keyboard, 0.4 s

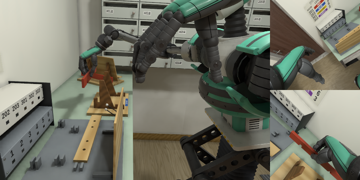R -209 233 880, -1 100 1, -98 -1 -19, 4, tips 16 36 124, 21 57 126, 5 55 125, -13 51 122, -28 52 110. L 71 68 286, 1 100 0, 100 -1 -1, 96, tips 15 12 123, 21 -106 124, 4 -106 125, -13 -107 122, -28 -104 102. Base. Camera 423, 2 32 95, 100 -5 0

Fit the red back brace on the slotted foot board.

R> d31 f56 w54 x4
